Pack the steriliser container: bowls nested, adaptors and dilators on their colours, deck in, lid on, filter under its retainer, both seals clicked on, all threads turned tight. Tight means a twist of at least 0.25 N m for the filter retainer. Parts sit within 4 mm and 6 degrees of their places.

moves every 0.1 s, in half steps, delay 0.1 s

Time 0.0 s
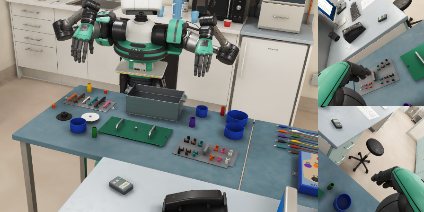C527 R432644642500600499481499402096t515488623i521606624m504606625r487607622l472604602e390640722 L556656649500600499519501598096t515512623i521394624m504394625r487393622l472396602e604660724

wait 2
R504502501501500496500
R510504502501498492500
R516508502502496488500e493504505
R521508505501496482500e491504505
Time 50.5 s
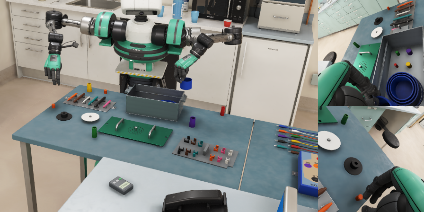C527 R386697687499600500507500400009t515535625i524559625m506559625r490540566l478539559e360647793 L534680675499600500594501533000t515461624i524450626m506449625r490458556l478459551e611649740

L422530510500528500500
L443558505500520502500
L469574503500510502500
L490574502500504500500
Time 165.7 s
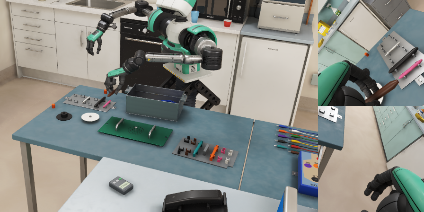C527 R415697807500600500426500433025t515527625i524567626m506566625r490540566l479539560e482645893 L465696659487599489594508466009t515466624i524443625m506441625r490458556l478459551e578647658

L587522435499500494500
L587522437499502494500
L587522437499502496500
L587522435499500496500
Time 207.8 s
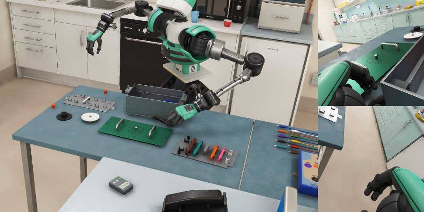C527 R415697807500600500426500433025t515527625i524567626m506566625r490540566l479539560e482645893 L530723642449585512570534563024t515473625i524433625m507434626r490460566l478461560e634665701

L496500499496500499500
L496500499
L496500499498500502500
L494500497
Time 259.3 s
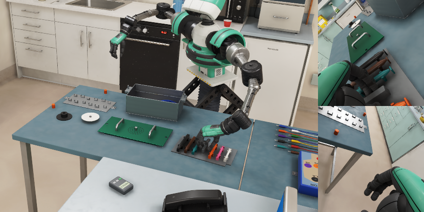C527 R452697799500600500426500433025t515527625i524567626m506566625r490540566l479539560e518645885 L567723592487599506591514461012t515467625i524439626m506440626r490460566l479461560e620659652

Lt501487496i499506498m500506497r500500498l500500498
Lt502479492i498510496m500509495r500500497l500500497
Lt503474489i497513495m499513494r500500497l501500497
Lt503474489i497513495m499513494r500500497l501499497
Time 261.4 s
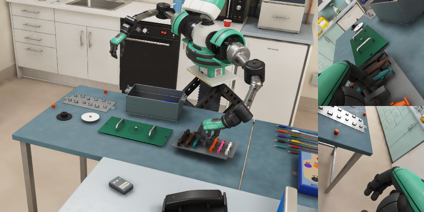C527 R452697799500600500426500432025t515527625i524567626m506566625r490540566l479539560e518645885 L567714592487599506591514461007t515463624i523441625m506441625r490457556l478458551e623656652

L499442504502500502500
L494436513t502479492i499511496m499511495
L488434524500500500500t502477490i499512495m499512494
L477442541
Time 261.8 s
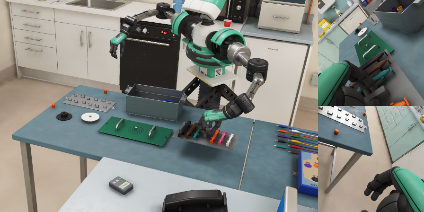C527 R452697799500600500426500433025t515527625i524567626m506566625r490540566l479539560e518645885 L566702594486599506591515461006t515463624i524442625m506442625r490457556l478458551e627653653

L467456558498498500500t502478491i498511496
L459474567498496500500
L459484571500496500500
L456490572500496500500t502479492i498510496m499511495
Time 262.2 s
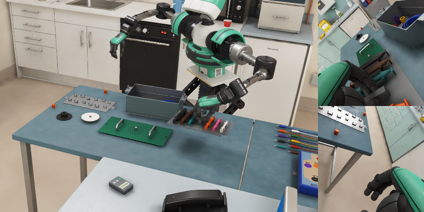C527 R452697799500600500426500433025t515527625i524567626m506566625r490540566l479539560e518645885 L558694606487599504592514463006t514463624i524442625m506442625r490457556l478458551e637651657

L456490572
L457490570500496502500t502481492i498509496m500510495
L457488570500496502500
L458490572500496500500t502481493i498508497
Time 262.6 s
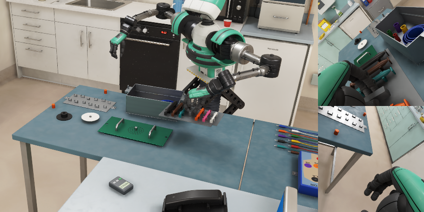C527 R452697799500600500426500432025t515527625i524567626m506566625r490540566l479539560e518645885 L549692621486599504593514465006t514463624i524442625m506441625r490457556l478458551e642650660

L459490571t503479492i498510497m499511495
L457490570498498500500t503477491i498511496m499512494
L457490570498496500500
L456490572t502479492i498511496
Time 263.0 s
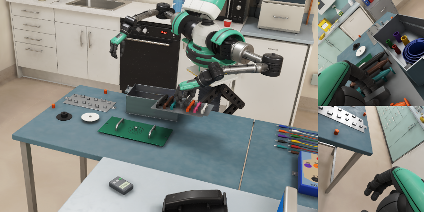C527 R452697799500600500426500432025t515527625i524567626m506566625r490540566l479539560e518645885 L539691636487599502594513467006t515463624i524442625m506441625r490457556l478458551e642649660

L456488572500496502500t502481492i498510496m499511494
L457490570498496500500t502482493i498509497m499510495
L457490570498496500500t502483493
L457490570
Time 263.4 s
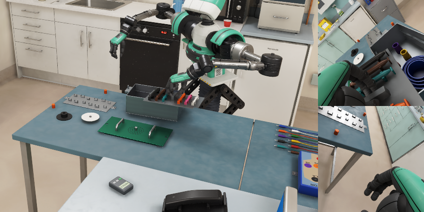C527 R452697799500600500426500433025t515527625i524567626m506566625r490540566l479539560e518645885 L530689652487599501594513470007t514463624i523442625m506441625r490457556l478458551e639650658

L457488570500496502500
L457490570498496500500t502482493
L459490571498496500500t502480492i499510496
L459490567500496500500m500511495
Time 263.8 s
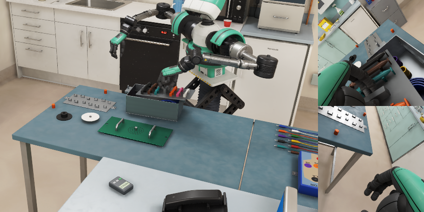C527 R452697799500600500426500433025t515527625i524567626m506566625r490540566l479539560e518645885 L521687667487599500595512472007t514464624i523442625m506442625r490457556l478458551e631651655

L462492561500496502500
L470500552
L475510541500498502500i498509497e469500491
L486520526500498500500t503481493i498508497
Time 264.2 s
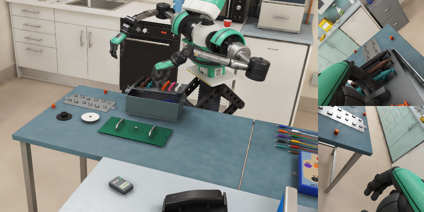C527 R452697799500600500426500433025t515527625i524567626m506566625r490540566l479539560e518645885 L513687679487599499596513473006t514464624i524442625m507441625r490457556l478458551e623653652

L494524511
L500526502t502482494m498510495
L502516500t502483494i498508497
L502506500
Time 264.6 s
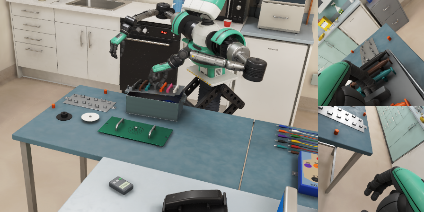C527 R452697799500600500426500433025t515527625i524567626m506566625r490540566l479539560e518645885 L512692682487599499596513474007t515464624i524442625m506441625r490457556l478458551e622654652

Lt502484494i499507497m500509495
Lm500508496
hold
L500498500t502482493i498508497m499510495
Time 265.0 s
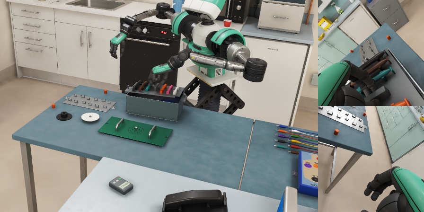C527 R452697799500600500426500433025t515527625i524567626m506566625r490540566l479539560e518645885 L512693682487599499596513474007t515464624i524442625m507441625r490457556l478458551e622654652

L500502500t502481493i498509497m499511495
L500508500498500500500t502479492i498511496m499512494
L500510500
L499508504
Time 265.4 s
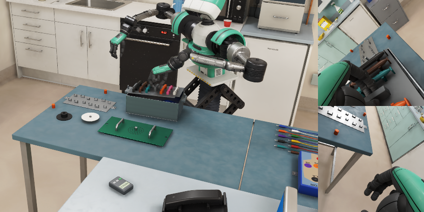C527 R452697799500600500426500433025t515527625i524567626m506566625r490540566l479539560e518645885 L512695682487599499596512474006t515464624i524442625m506442625r490457556l478458551e622654652

L499506506t502480493i498510497
L499506506
L497508504t502482493i498509497m499510495
L498510502t502484494i498507497m499509496
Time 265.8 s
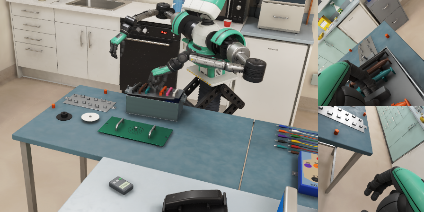C527 R452697799500600500426500433025t515527625i524567626m506566625r490540566l479539560e518645885 L511697682487599498596512474007t515464624i524442625m506442625r490457556l478458551e621654652

L500510500502500500500t502487496i499506498m500507497
L500508498504500503500t501488496
L500508498i499505498
L502510498502500500500t501489497m499506497
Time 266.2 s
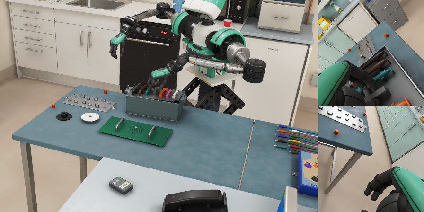C527 R452697799500600500426500432025t515527625i524567626m506566625r490540566l479539560e518645885 L511699682486599500596513474007t515464624i524442625m506442625r490457556l478458551e622655652

L502510500504500501500t501490497i499505498
L500510500504498503500
L500508498504498503500m500506497
L502508498504500503500
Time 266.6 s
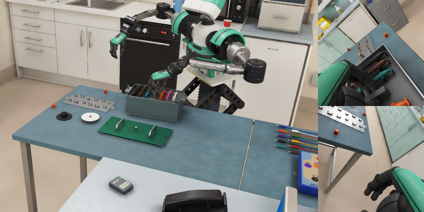C527 R452697799500600500426500433025t515527625i524567626m506566625r490540566l479539560e518645885 L511702682485599502596515475008t515465624i524442625m506442625r490457556l478458551e623655652

L502508498504500503500t501488496
L502510498504500503500
L502510498
L500508498504500503500i499506498m500507497
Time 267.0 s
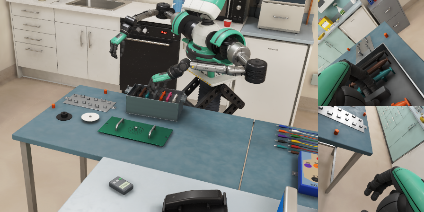C527 R452697799500600500426500433025t515527625i524567626m506566625r490540566l479539560e518645885 L512704682484599505595517476007t515464624i524441625m506442625r490457556l478458551e624655652

L500508500t501488496
L502510500
L500508500
hold
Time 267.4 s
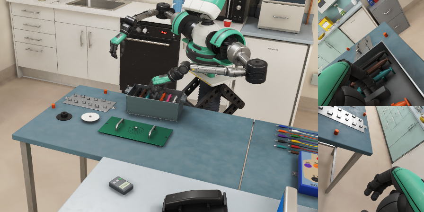C527 R452697799500600500426500433025t515527625i524567626m506566625r490540566l479539560e518645885 L512706682483598506595518476007t515464624i524442625m507442625r490457556l478458551e624656652

L502498500
hold
L500498500
hold
hold
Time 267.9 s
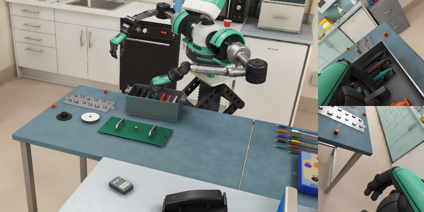C527 R452697799500600500426500432025t515527625i524567626m506566625r490540566l479539560e518645885 L512706682483598506595518476008t515464624i524441625m506441625r490457556l478458551e624656652

hold
Lt500493498i499504499m499505498
Lt500498500i500501500m500501500
Lt500501500i500499500m500499500
L500496500t500501500i500499500m500499500
L500478498t500502500i500498500m500498500
L494460497500502500500i500498500m500498500
L479456493498514502500
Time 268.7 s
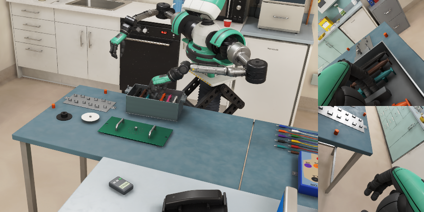C527 R452697799500600500426500432025t515527625i524567626m506566625r490540566l479539560e518645885 L511703681483598506595518476012t515467625i524439626m506439626r490457556l478458551e624655652

L459462488496526501500t500501500r500502502l500501502
L446476482494534501500r500502506l500501503
L438486480494536501500t500501500r500500505l501503504
L438492480493536503500r500501503l501501505
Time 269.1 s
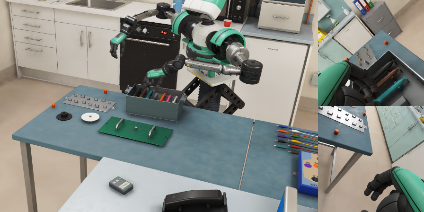C527 R452697799500600500426500433025t515527625i524567626m506566625r490540566l479539560e518645885 L502697678483598506589518457014t515468625i524438626m506438626r490459560l478460554e611657650

L440490481493538503500r500500502
L443490479493538503500r500500502l500500503
L441490479493536503500r500500502
L439492478491536503500r500500502l500500502e410500516
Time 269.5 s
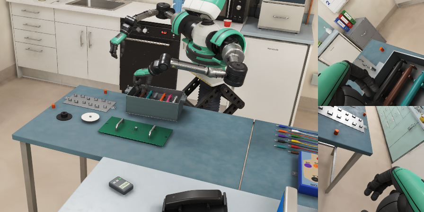C527 R452697799500600500426500433025t515527625i524567626m506566625r490540566l479539560e518645885 L489695673483598506573516434015t515468625i524438626m506438626r490459563l479461558e593661651

L440492481491536503500r499500502e408494522
L444492481493534503500
L450494482493530503500r500501501
L462494486495524503500
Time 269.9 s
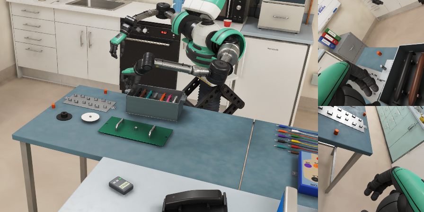C527 R452697799500600500426500433025t515527625i524567626m506566625r490540566l479539560e518645885 L477694669483598505554514417015t515468625i524438626m506438626r490459565l478461560e574659657

L473496490496516501500
L487498494
L496498497498502500500
hold
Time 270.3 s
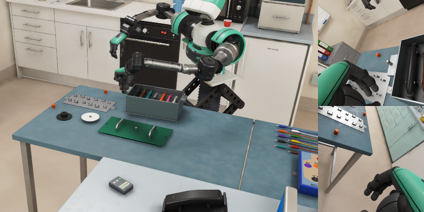C527 R452697799500600500426500432025t515527625i524567626m506566625r490540566l479539560e518645885 L471693668483598505545512411015t515468625i524438626m506438626r490460566l478461560e567658660

hold
hold
B503497506
B507491516
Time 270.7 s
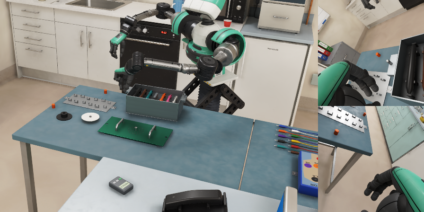C527 R452697799500600500427500432025t515527625i524567626m506566625r490540566l479539560e517645885 L472693667483598504545512411015t515468625i524438626m506438626r490460566l478461560e567658660

B512485528
L494502501500500500500 B518479539
B523474549
B527469558
